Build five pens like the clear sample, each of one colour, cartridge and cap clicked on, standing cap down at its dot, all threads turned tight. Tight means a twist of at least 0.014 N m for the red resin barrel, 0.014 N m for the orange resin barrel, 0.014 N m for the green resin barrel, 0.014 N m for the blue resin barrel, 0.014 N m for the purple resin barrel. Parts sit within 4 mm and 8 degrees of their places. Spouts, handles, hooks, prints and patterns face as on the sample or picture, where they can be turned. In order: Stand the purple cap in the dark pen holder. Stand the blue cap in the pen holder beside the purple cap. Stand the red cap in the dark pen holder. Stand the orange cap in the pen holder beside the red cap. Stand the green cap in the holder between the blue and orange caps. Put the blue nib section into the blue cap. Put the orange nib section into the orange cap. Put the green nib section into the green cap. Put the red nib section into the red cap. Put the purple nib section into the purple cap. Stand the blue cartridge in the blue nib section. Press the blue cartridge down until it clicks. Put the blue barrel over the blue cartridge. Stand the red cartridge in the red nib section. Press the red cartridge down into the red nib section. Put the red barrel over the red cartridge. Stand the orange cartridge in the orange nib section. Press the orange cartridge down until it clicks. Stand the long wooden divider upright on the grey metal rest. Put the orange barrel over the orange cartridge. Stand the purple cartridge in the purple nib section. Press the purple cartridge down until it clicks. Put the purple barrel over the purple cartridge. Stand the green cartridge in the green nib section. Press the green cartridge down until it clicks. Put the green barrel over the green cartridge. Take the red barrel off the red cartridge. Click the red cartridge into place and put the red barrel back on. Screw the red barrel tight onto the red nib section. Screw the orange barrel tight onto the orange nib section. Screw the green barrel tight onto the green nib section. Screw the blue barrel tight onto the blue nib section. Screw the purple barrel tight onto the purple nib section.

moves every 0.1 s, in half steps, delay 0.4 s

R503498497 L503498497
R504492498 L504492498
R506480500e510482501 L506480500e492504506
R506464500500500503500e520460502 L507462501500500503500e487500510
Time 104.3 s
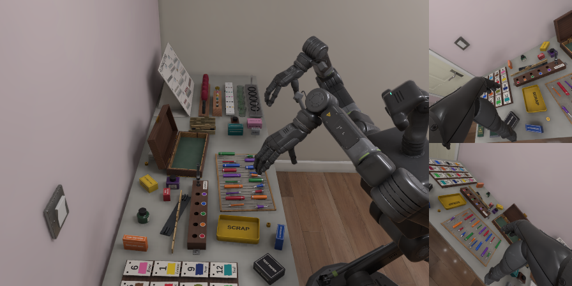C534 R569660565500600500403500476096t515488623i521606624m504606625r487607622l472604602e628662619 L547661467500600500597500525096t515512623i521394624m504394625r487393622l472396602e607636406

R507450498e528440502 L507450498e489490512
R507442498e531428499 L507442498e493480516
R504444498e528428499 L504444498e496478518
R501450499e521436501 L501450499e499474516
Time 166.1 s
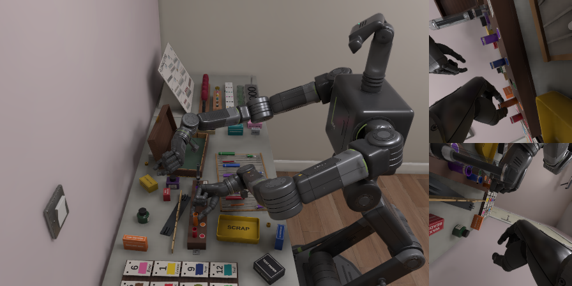C534 R453701508419537454549497413011t515528624i515565625m507543574r490540566l479540559e549678581 L488724477453540421586500449003t515465624i516440625m507455563r490457557l478459552e548665435

L503510500
hold
L501500501
hold
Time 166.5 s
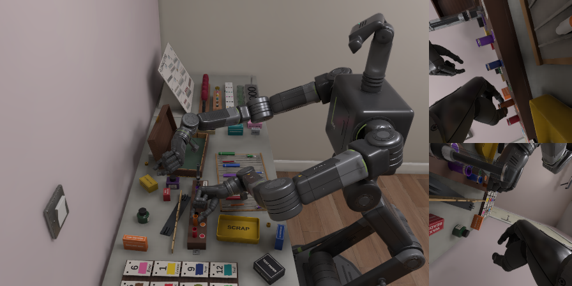C534 R453701508419537454549497413011t515528624i515565625m507543574r490540566l479540559e549678581 L488727477453540421586500449003t515465624i516440625m507455563r490457557l478459552e548667436

hold
Lt500497499i500503499
Lt501500500i500501500
Lt500501500i500499500
Lt500502500i500498500
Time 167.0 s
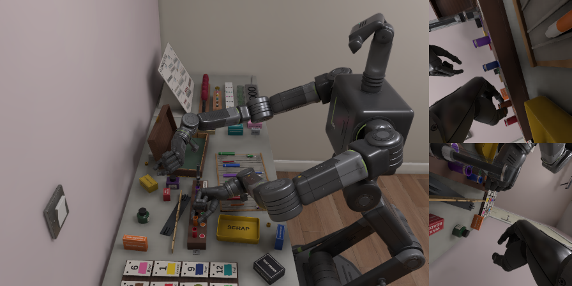C534 R453701508419537454549497413011t515528624i515565625m507543574r490540566l479540559e549678581 L488728477453540421586500449003t515465624i516440625m507455563r490457557l478459552e548668436

Lt500502500i500498500
Lt500503500i500497500
Lt500503500m500500502r500501502l500500501
Lt500503500m500503504r500503504l501502503
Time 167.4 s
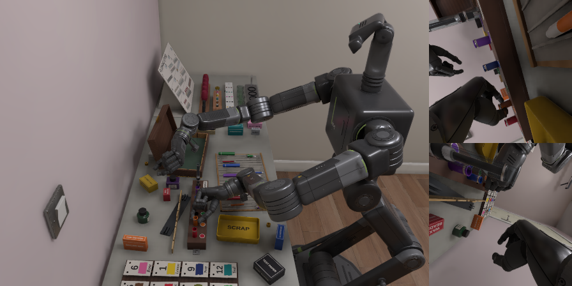C534 R453701508419537454549497413011t515528624i515565625m507543574r490540566l479540559e549678581 L488728477453540421586500449005t516467624i516438625m507455563r490457557l478459552e548668436

Lm500502508r500501503l500501503
Lm500500504r500503504l501502505
L501496501m499500503r500502504
L503492503m499500502l501501504
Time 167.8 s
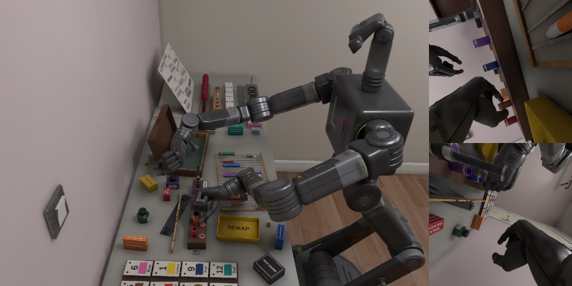C534 R453701508419537454549497413011t515528624i515565625m507543574r490540566l479540559e549678581 L488728477453540421586500449010t515470624i516436625m507456565r490458559l478459553e548668436

L504486504m500500502r500500502
L507480507i499499500m500500502r500500502e494486503
L509472511m500500502l500500501
L512460517m500500502r500499501
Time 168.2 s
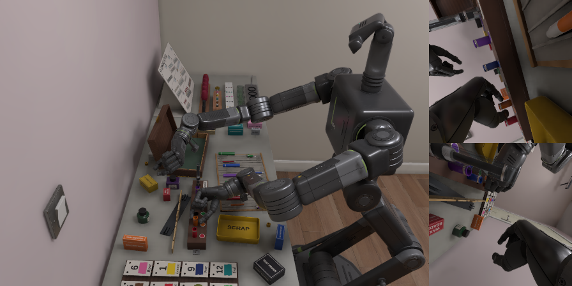C534 R453701508419537454549497413011t515528624i515565625m507543574r490540566l479540559e549678581 L488727477453540421586500449010t515471624i516435625m506457570r490461563l479461558e548667436

L510460518m500500502r500499501
L507476510m500499502
hold
hold
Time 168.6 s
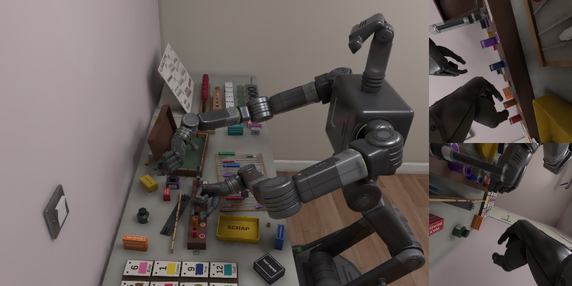C534 R453701508419537454549497413011t515528624i515565625m507543574r490540566l479540559e549678581 L489722479453540422586501449010t515471624i515434625m506458572r490461565l479461559e547665437

hold
hold
L513488512504504496500i500501500
L527480526508510489500t500495499i501505499m500500499r500500499
L549476553515522476500t499498500i500502500m500500501r499500500
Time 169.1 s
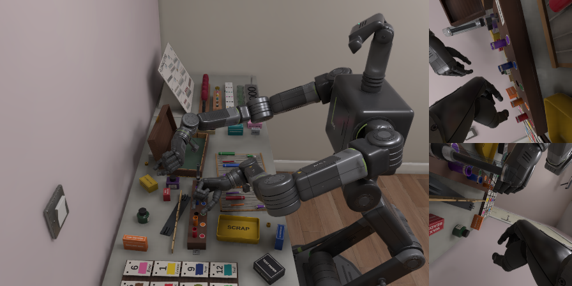C534 R453701508419537454549497413011t515528624i515565625m507543574r490540566l479540559e549678581 L490720481453540421586500449011t515471624i515434625m506457574r490460566l479461559e547664437

L568482571519532466500t500497499i501503499m499500500e501474482
L580488585525536460500t501492498i501508498m500500498r500500498l500499498e500476486
L584492589525538457500t500501500i500501500m500499500r500500501l501500500e500482492
L584498592526538456500t500496499i500505499m500500499r500500499l501500499e500492494
L583500590526540456500t499504502i499496502m500500502r500500501l500500501e501496496
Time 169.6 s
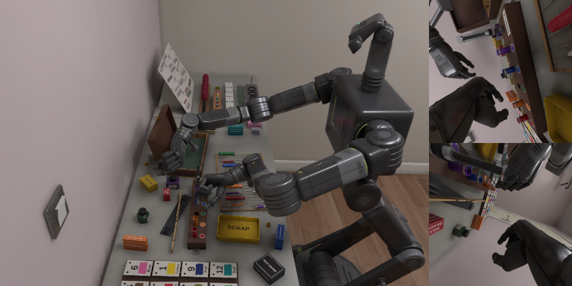C534 R453701508419537454549497413011t515528624i515565625m507543574r490540566l479540559e549678581 L496717488451551429580495440007t515469624i515437625m507457574r490460566l479461559e547660434

L581506589526538456500t500498500i500501500m500500501e500504503
L583508590527540457500t500503501i500497501r500500501l500500501e499506507
L580512590527538457500i500498500
L578516589526538456500
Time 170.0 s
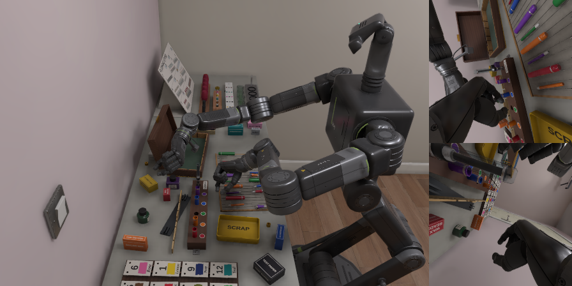C534 R453701508419537454549497413011t515528624i515565625m507543574r490540566l479540559e549678581 L512717506454575453559487421002t515466623i516441624m506456573r490460565l479461559e547658433

L577520590526538456500
L574524585525536460500
L559528571521530467500
L543532550515522476500
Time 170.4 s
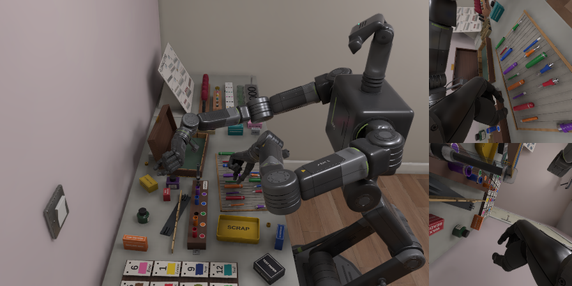C534 R453701508419537454549497413011t515528624i515565625m507543574r490540566l479540559e549678581 L528720524469592478532489406005t515468624i516438625m506456574r490460566l479461560e546660435

L522522526510512487500
L510510510506504494500
hold
hold
